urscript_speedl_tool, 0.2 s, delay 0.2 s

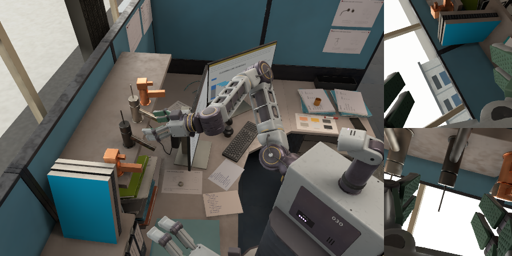R -148 695 711, -89 35 28, -30 0 -95, 85. L -60 585 234, -69 40 60, 28 92 -28, 112. Camera 837, -1 71 71, 100 1 0

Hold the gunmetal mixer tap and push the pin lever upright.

halt
